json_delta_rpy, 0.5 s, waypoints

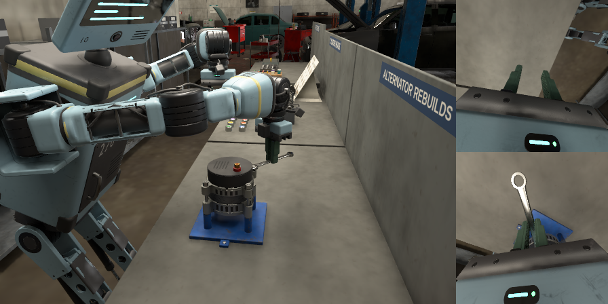R 579 35 1000, 0 1 -100, 65 -76 -1, 12. L 396 217 1112, 0 0 -100, -100 1 0, 40. Base. Camera 568 -885 1397, -12 92 -38, 99 12 -2

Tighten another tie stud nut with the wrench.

{"right": {"position": {"x": 15.5, "y": -27.7, "z": -0.2}, "rotation": {"roll": -0.5, "pitch": -0.2, "yaw": -22.7}, "grip": 0.00}, "left": {"position": {"x": 0.1, "y": -0.9, "z": 0.2}}}
